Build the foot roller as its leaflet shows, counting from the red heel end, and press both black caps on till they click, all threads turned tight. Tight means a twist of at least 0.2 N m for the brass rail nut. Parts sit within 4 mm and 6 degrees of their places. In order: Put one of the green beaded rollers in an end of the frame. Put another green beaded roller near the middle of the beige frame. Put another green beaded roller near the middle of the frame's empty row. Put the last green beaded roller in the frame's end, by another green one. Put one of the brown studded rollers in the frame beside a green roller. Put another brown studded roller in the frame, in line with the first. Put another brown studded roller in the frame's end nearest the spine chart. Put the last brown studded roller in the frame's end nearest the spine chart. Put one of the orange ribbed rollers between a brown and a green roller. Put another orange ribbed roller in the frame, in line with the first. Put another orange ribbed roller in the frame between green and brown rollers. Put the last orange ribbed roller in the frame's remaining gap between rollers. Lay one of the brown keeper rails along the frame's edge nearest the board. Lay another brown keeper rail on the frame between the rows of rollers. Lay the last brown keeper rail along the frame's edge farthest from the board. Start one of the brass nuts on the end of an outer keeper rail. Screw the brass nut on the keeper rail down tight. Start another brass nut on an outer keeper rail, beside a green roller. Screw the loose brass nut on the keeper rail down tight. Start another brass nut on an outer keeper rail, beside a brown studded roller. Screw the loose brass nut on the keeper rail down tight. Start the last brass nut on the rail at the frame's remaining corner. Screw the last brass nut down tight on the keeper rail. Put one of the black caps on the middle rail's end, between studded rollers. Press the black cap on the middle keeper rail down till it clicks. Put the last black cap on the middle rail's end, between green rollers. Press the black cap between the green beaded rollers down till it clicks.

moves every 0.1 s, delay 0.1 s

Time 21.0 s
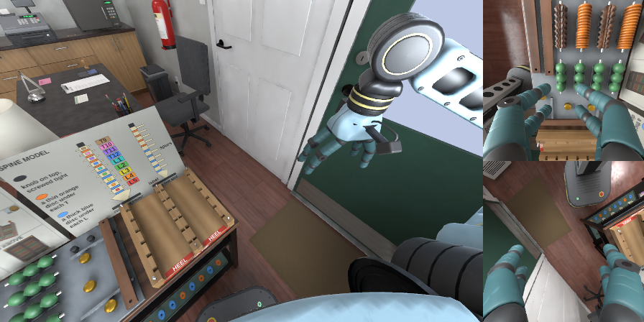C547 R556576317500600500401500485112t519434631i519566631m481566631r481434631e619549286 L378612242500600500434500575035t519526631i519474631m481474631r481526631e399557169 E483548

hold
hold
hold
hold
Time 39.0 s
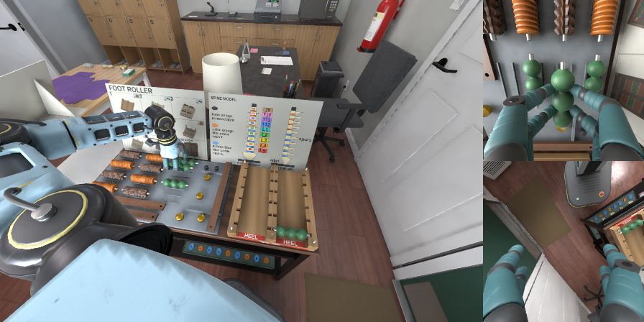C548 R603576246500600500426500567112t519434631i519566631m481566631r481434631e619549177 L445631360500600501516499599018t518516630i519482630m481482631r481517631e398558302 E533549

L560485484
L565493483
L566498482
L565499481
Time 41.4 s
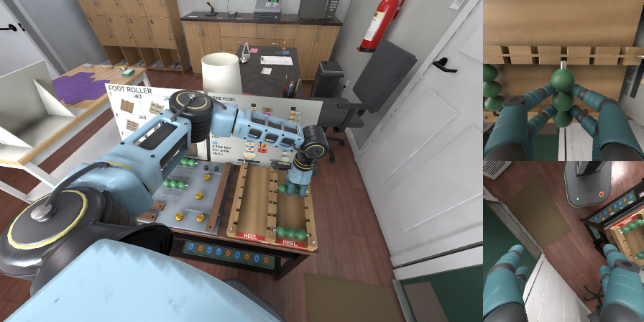C548 R603576246500600500426500567112t519434631i519566631m481566631r481434631e618549176 L549634333500600500516500599018t518516631i519482630m481482631r481517631e474561333 E533549

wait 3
L498499500
L498500501
hold
hold
L498499500
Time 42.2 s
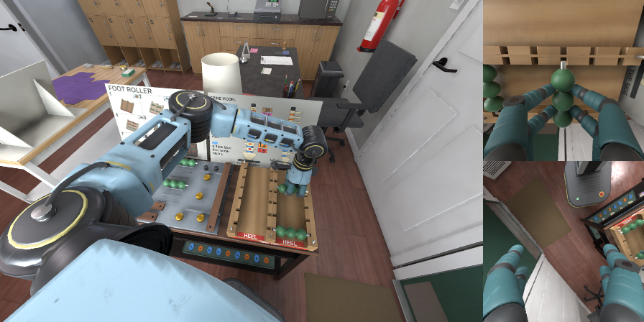C548 R603576246500600500426500567112t519434631i519566631m481566631r481434631e618549176 L548634333500600500516500599018t518516631i519482630m481482631r481517631e474561334 E533549

hold
hold
L499506500
L500513500
L500519499
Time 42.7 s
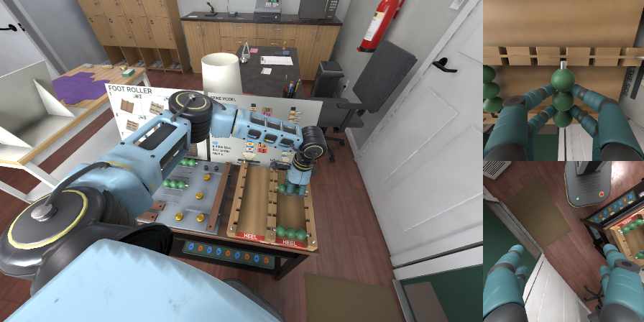C548 R603576246500600500426500567112t519434631i519566631m481566631r481434631e618549176 L549637333500600500516500599018t518516631i519482630m481482631r481517631e474562333 E533549

L499519499i499515494m499517493r499485494
L499515500
L498511500
L498506500t501491497i499515495m499516494r499485495
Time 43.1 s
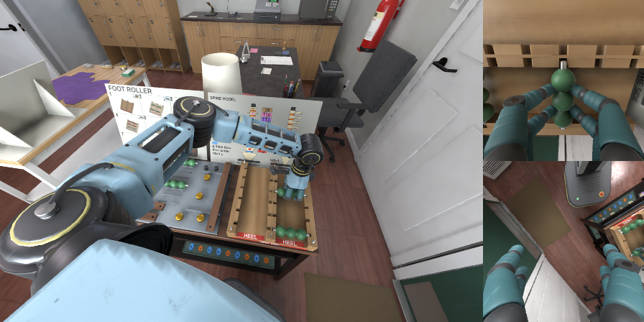C548 R603576246500600500426500567112t519434631i519566631m481566631r481434631e618549176 L549642333500600500516500599018t518516631i519482630m481482630r481517631e475564333 E533549

L499503500i499515495m499516494r499485495
L499501500i499515494m499516494r499484494
hold
hold
Lt500493498i499511496m499512496r499488496
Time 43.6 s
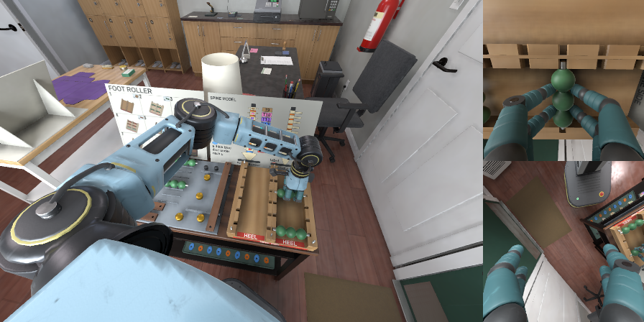C548 R603576246500600500426500567112t519434631i519566631m481566631r481434631e618549176 L549643333500600500516500599020t518517631i519481631m481481631r481518631e475565333 E533549

Lt500498499i500504499m500504499r500496499
Lt500501500i500499500m500499500r500501500
L499498499t500503500i500497500m500497500r500503500
L499489500t500505500i500495500m500495500r500505500
L497477500t500508500i500492500m500492500r500508500
L488465504i500494500m500494500
L476460508i500497500m500497500r500504499
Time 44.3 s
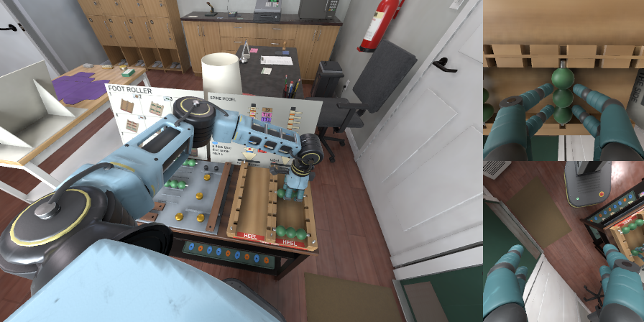C548 R603576246500600500426500567112t519434631i519566631m481566631r481434631e618549176 L548638333500600500516500599033t518524631i519475631m481475631r481524631e473562334 E533549

L460469515t500501500
L446483521
L437494524
L434498525
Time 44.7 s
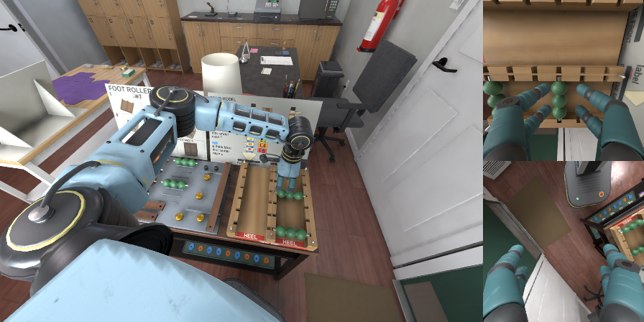C548 R603576246500600500426500567112t519434631i519566631m481566631r481434631e618549176 L535629339500600501516499599037t518526631i519473631m481474631r481526631e457558336 E533549

L433500525
L433500525
L433500525
L433500525
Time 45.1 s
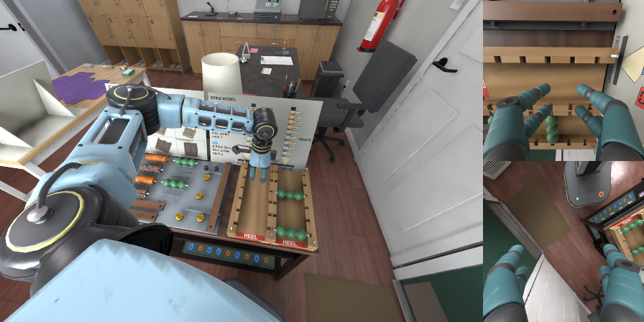C548 R603576246500600500426500567112t519434631i519566631m481566631r481434631e618549176 L510629348501600501516499599037t518526631i519473631m481474631r481526630e437557333 E533549

L433501525
L433501525
L433500525
L433500525
